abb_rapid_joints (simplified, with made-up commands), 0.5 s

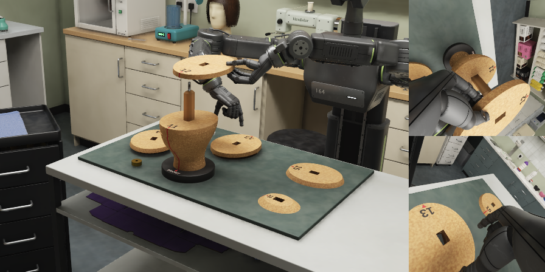R joints 101 53 -101 89 132 -76 -74, 495 -202 983, 0 -1 -100, -26 96 -1, 53, tips 13 -6 104, 13 84 105, 5 37 62, -8 34 56, -18 33 50. L joints 112 17 -97 76 -67 35 -11, 636 -113 1197, 43 -89 12, -15 5 99, 8, tips 13 -28 105, 17 -49 106, 3 -47 105, -10 -44 103, -23 -44 92. Torso joints 673. Base. Camera 1923 733 1591, -76 -54 -36, -59 81 2
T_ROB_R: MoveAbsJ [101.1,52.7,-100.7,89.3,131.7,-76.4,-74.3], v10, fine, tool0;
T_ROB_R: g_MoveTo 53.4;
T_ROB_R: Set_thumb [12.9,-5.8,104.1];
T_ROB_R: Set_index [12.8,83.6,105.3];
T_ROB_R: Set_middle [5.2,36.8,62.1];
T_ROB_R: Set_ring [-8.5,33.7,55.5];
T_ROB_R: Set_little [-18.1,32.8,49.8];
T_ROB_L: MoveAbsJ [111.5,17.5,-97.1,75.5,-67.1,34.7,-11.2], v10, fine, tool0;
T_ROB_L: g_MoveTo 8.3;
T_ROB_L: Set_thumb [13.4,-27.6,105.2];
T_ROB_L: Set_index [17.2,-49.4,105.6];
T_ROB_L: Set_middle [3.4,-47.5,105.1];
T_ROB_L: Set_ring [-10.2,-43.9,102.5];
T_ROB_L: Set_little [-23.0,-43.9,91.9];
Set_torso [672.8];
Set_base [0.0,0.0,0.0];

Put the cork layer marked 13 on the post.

T_ROB_R: MoveAbsJ [101.1,52.7,-100.8,89.4,131.5,-76.2,-74.2], v10, fine, tool0;
T_ROB_R: g_MoveTo 53.2;
T_ROB_R: Set_thumb [12.9,-5.9,104.1];
T_ROB_R: Set_index [12.8,84.2,105.2];
T_ROB_R: Set_middle [5.2,37.1,61.5];
T_ROB_R: Set_ring [-8.5,33.7,55.7];
T_ROB_R: Set_little [-17.7,32.5,49.3];
T_ROB_L: MoveAbsJ [113.7,9.1,-103.8,70.8,-73.8,28.0,1.9], v100, fine, tool0;
T_ROB_L: g_MoveTo 0.0;
T_ROB_L: Set_thumb [11.4,-44.6,99.2];
T_ROB_L: Set_index [16.7,-40.0,102.6];
T_ROB_L: Set_middle [3.7,-44.0,103.4];
T_ROB_L: Set_ring [-10.3,-40.8,100.9];
T_ROB_L: Set_little [-23.0,-43.8,91.9];
Set_torso [673.7];
